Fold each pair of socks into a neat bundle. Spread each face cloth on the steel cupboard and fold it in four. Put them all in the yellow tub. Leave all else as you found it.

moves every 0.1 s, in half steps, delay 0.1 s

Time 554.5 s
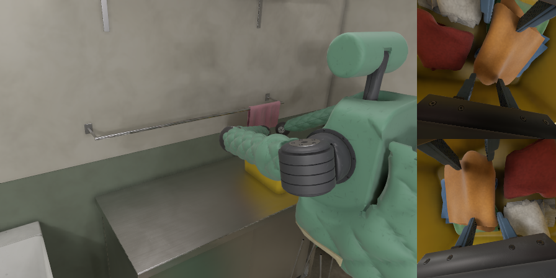C524 R616722661505597475454525585046e716607618 L591722648518597482548476416046e532630542

R495488507508500503500 L507486502507502505500
R495488507508498503500 L506486500508502503500
R497484506506500503500 L504482502508502503500
R497472506508500503500 L500472503508502503500
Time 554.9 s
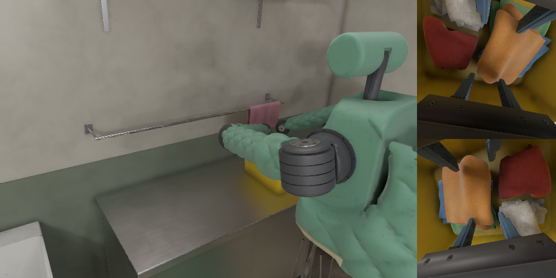C524 R615719663503598480453519586052e718606618 L590719650515598487548482414052e530627543

R497462506511500506500e477496510 L503460503510502505500
R497454500511500506500 L504456499511500506500
R500452497508500503500 L506452495508500506500
R503454494506500503500 L500454494507500505500e531492513
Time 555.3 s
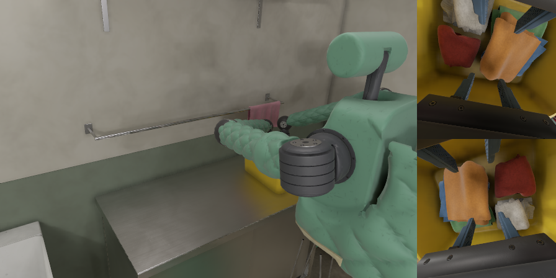C524 R614712664499599487452511587052e721603616 L590712651512599493548489413052e526622543

R502460496506500503500 L500458497506500503500e532494511
R502468496504500502500 L501468499504500502500
R502480496503500500500 L500480497
R500492494 L502490496
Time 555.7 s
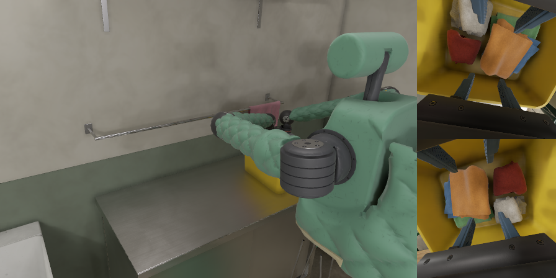C524 R614703664497600491452507588052e726601614 L590703650509600498548494413052e523614543

hold
L500500497501500501500
hold
R502498496
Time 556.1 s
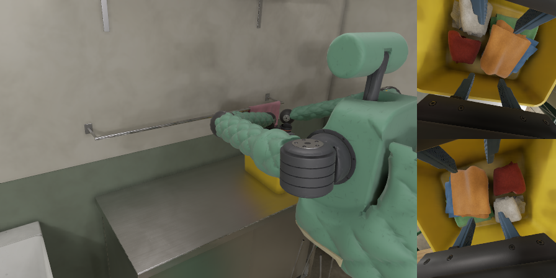C524 R614702664497600491452506588052e726601614 L590702650508600498548494413052e522614543

hold
hold
hold
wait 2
R500490497500502503500 L500490497503498497500
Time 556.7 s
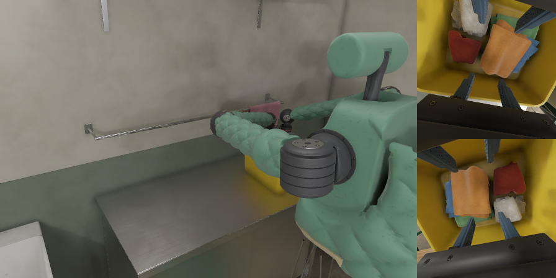C524 R614702664497600491452506588052e726601613 L590702650508600498548494413052e522614543

R503476497500502506495 L497476497504496496495
R507456499500506508500 L494460497510492493500
R510440502499508514493e493494507 L493446495514488492491e489500494
R513436505499510520500 L489442497519486488500e476500489
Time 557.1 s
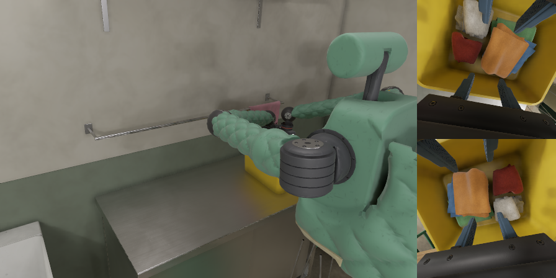C524 R615696664492599491455504589043e732599610 L590696650512599504552497415043e515610540

R517444506498512521500 L489448500520484487500e475508488
R521456514499514523500 L486458502522482485500
R522462521499516525496 L483464505523480484496
R523466528499516525500 L481468504523480484500
